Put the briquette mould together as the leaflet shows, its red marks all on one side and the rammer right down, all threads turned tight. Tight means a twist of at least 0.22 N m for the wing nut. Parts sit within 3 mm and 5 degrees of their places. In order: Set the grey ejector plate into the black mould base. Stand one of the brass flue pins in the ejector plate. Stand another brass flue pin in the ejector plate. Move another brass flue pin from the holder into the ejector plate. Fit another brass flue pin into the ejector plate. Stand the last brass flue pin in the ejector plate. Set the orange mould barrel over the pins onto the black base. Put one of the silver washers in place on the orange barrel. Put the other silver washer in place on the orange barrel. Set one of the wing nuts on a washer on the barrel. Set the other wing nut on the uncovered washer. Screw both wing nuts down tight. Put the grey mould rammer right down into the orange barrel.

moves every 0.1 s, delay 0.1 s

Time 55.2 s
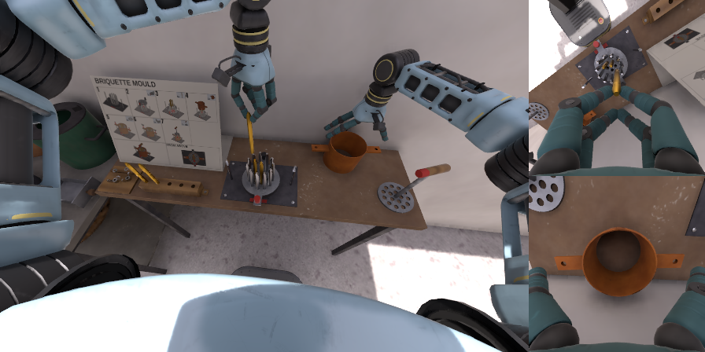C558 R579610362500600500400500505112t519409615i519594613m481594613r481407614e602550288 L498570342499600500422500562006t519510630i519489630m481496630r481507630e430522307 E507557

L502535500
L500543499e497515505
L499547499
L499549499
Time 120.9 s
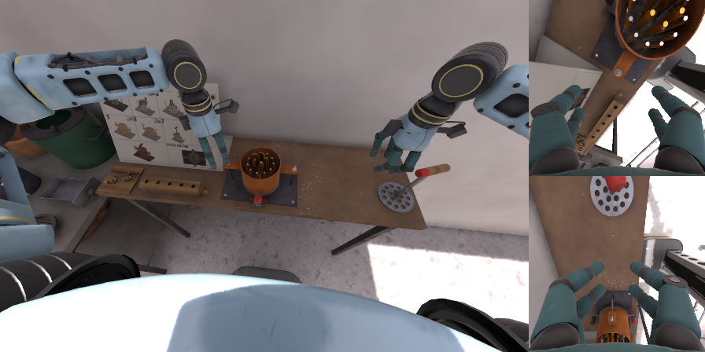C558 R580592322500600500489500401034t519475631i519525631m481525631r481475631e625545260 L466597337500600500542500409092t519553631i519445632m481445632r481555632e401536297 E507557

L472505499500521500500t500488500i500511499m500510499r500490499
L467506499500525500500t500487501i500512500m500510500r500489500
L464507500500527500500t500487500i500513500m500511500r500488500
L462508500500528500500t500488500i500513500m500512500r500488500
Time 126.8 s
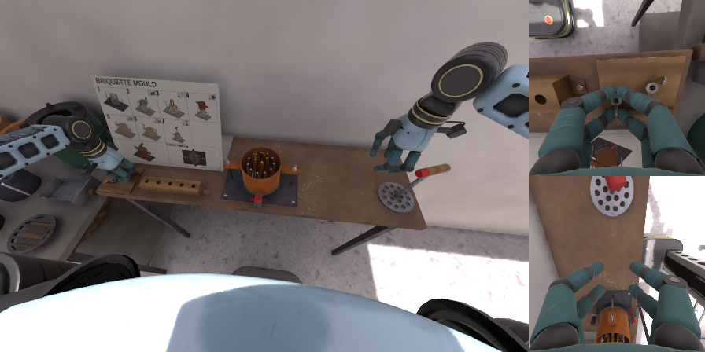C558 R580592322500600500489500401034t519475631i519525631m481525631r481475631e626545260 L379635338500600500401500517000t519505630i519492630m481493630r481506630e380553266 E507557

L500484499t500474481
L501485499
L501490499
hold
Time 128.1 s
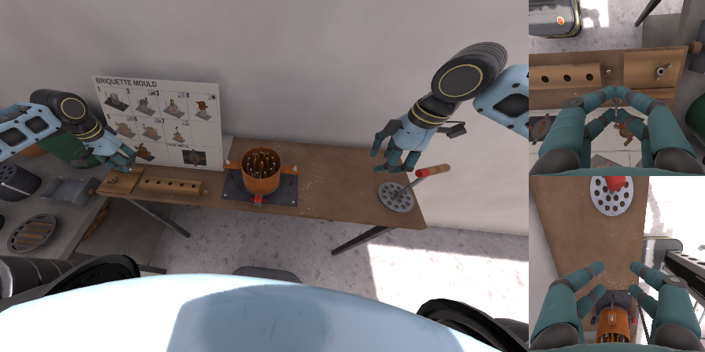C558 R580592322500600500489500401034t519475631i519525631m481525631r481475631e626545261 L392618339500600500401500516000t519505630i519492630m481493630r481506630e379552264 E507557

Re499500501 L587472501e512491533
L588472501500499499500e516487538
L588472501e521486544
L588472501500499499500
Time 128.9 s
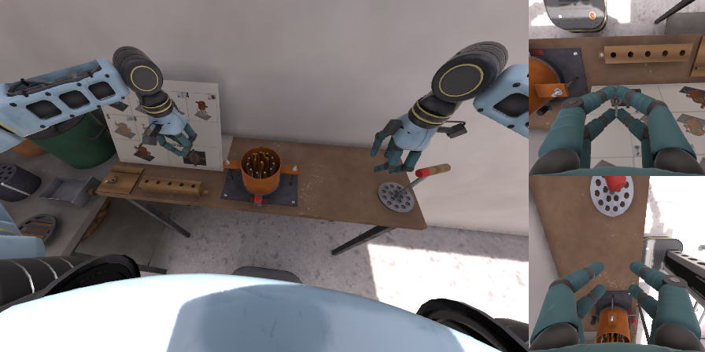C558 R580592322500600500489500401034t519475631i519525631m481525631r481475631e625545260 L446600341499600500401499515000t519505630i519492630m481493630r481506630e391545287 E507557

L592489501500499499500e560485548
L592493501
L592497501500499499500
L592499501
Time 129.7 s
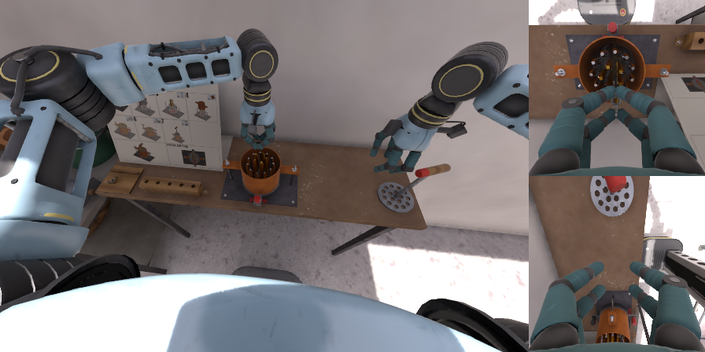C558 R580592322500600500489500401034t519475631i519525631m481525631r481475631e625545260 L502595343499600499401499512000t519505630i519492630m481493630r481506630e433539313 E507557

L569518499e568512498
L546526499
L525528499
L510522500
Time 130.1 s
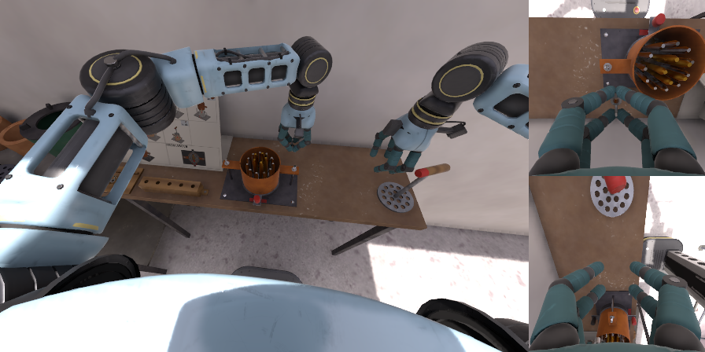C558 R580592322500600500489500401034t519475631i519525631m481525631r481475631e625545260 L525600343499600499401499511000t519505630i519492630m481493630r481506630e455542314 E507557

L502514499t500475483m500539466
L500506499501499499500
hold
hold
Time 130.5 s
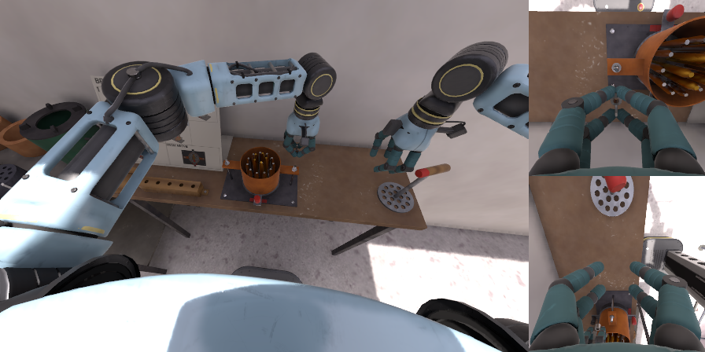C558 R580592322500600500489500401034t519475631i519525631m481525631r481475631e625545260 L528605343500600500401500511000t519505630i519492630m481493630r481506630e458545313 E507557

hold
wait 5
L498500499
L497500499
hold
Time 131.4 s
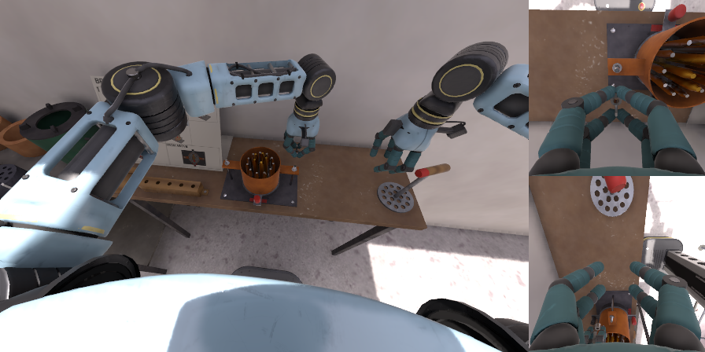C558 R580592322500600500489500401034t519475631i519525631m481525631r481475631e625545260 L528606343500600500401500511000t519505630i519492630m481493630r481506630e458545313 E507557

hold
hold
hold
L498500490
L497501481
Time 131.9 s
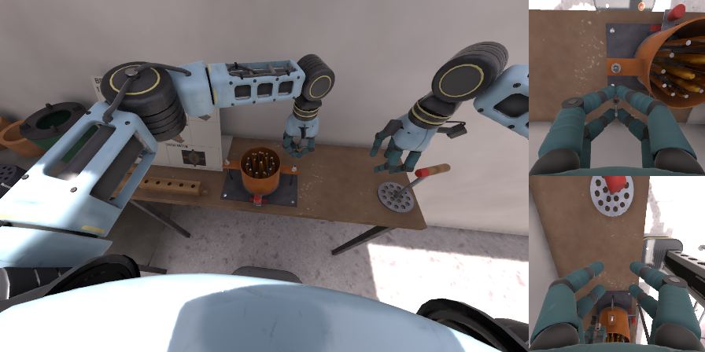C558 R580592322500600500489500401034t519475631i519525631m481525631r481475631e625545260 L528606343500600500401500511000t519505630i519492630m481493630r481506630e457545314 E507557

L496502473
L495502472
L496502477
L497502484
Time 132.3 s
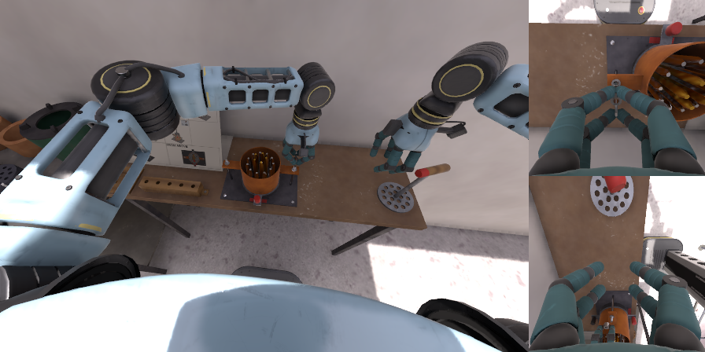C558 R580592322500600500489500401034t519475631i519525631m481525631r481475631e625545260 L527606336500600500401500511000t519505630i519492630m481493630r481506630e454545314 E507557

L499503491e500499500
L499504496e502500500
L499504498t500475484r500461465e502501500
L499504499e502502500
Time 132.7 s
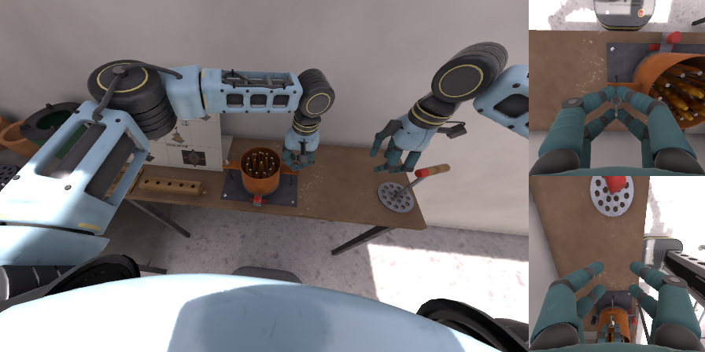C558 R580592322500600500489500401034t519475631i519525631m481525631r481475631e625545260 L527608333500600500401500511000t519505630i519492630m481493630r481506630e453545314 E507557

L499503499
hold
hold
hold
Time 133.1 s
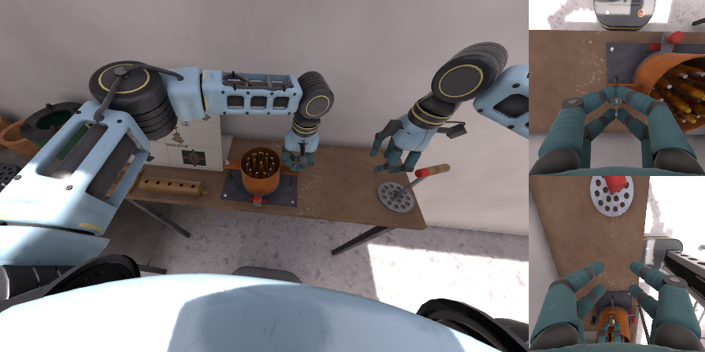C558 R580592322500600500489500401034t519475631i519525631m481525631r481475631e625545260 L527609333500600500401500511000t519505630i519492630m481493630r481506630e453545314 E507557

L498502499
L498504499
L499506499
L499505499500504500500
L499503499500522500500
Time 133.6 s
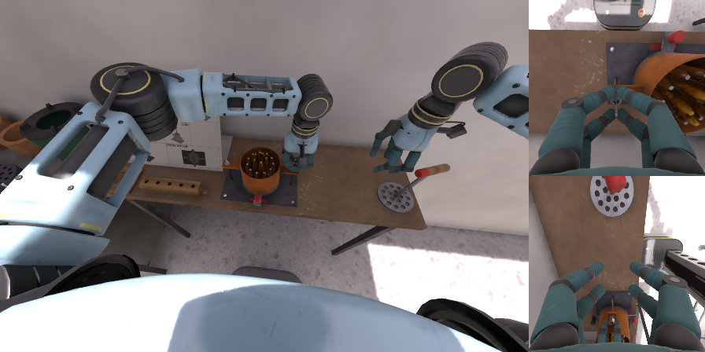C558 R580592322500600500489500401034t519475631i519525631m481525631r481475631e625545260 L527611333500600500401500511000t519505630i519492630m481493630r481506630e453546314 E507557

L498501499500543500500
L498500498500560500500e500502500
L498500498500567500500
L498500498500570500500
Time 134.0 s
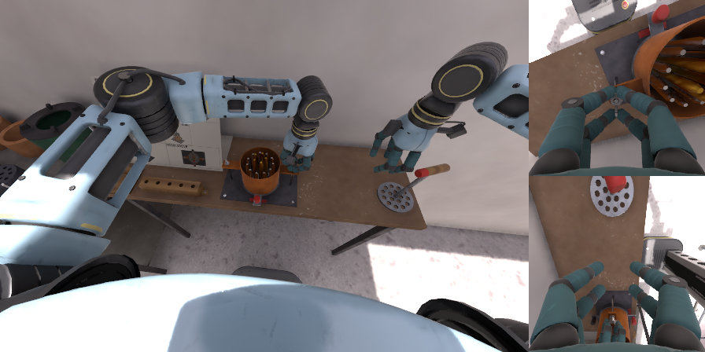C558 R580592322500600500489500401034t519475631i519525631m481525631r481475631e625545260 L527611333500600500415500552000t519505630i519492630m481493630r481506630e453547314 E507557

L498500498500568500500t500481489i500532477m500532476r500468476
L498500498500550500500t500493497i500512494m500512494r500488494e501502500
L498497498500529500500t500501500i500499500m500499500r500501500
L497483498t500503500i500497500m500497500r500503500
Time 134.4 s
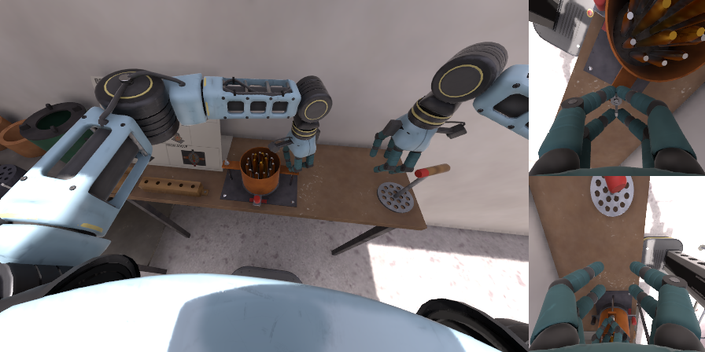C558 R580592322500600500489500401034t519475631i519525631m481525631r481475631e625545260 L527611333500600500465500594000t519506630i519491630m481492630r481507631e452548314 E507557

L493468498500502500500t500505500i500495500m500495500r500504500
L476463499500488500500t500508500i500493500m500492500r500507499
L454469500500473500500i500495501m500494501r500506500e457481499
L433480501500460500500
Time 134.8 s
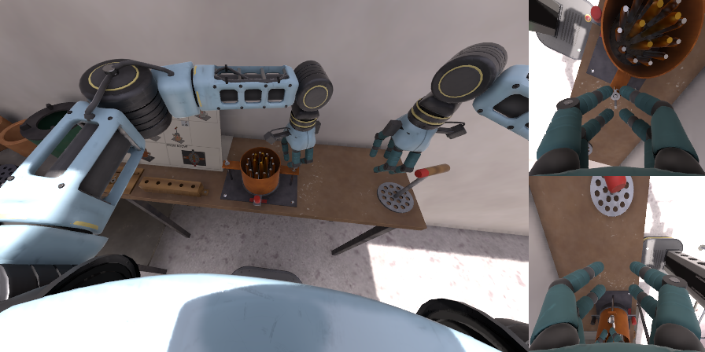C558 R580592322500600500489500401034t519475631i519525631m481525631r481475631e625545260 L521602333500600500461500592013t519514631i519485630m481486631r481514631e446543315 E507557

L418488502500451500500
L411493501499447500500
L408495500499445500500e420497475
L408496499499444500500e424498468
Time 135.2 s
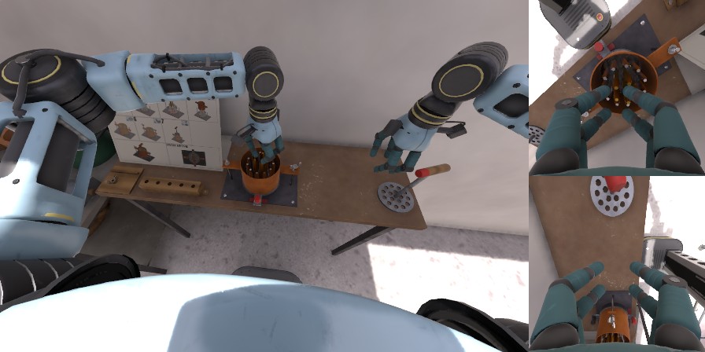C558 R580592322500600500489500401034t519475631i519525631m481525631r481475631e625545260 L499598334501600501424500565016t519516631i519484631m481484631r481515631e429540312 E507557

L408496499499444501500
L408499500499444501500
L408503500499444501500
L408509500499444501500
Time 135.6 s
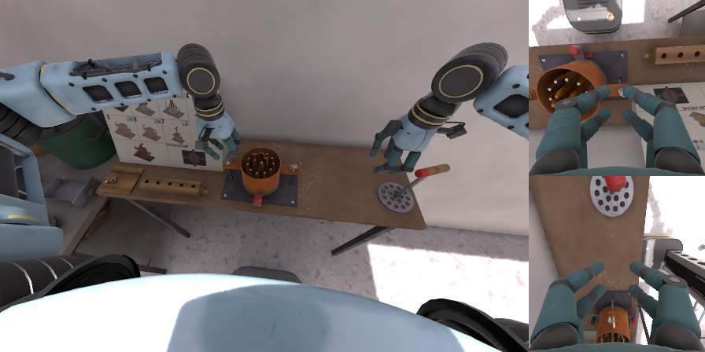C558 R580592322500600500489500401034t519475631i519525631m481525631r481475631e625545260 L471598334501600501401501510016t519516631i519484631m481484631r481515631e405541301 E507557

L409514500499445500500
L409518500499445500500
L410520500499445501500
L410521500499445501500
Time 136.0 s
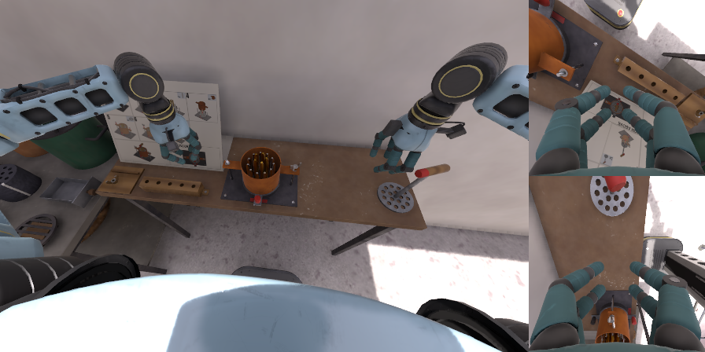C558 R580592322500600500489500401034t519475631i519525631m481525631r481475631e625545260 L443602335501600500412501453016t519516631i519484631m481484631r481515631e388546284 E507557

L410522500499445501500
L410522500500445501500
L409522500500445501500
L409521500500445502500
